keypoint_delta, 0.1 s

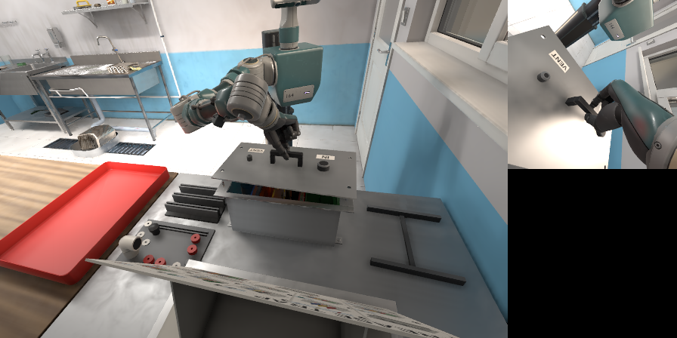R 60 343 544, 34 93 -11, 31 0 95, 1, tips 15 36 124, 16 58 125, 7 45 63, -10 43 56, -22 42 51. Base. Camera 587, -5 58 81, 100 9 0

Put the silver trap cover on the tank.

R493503497502501509498501500t502529486i506471485m500500500r500500500l501499501 B500500500
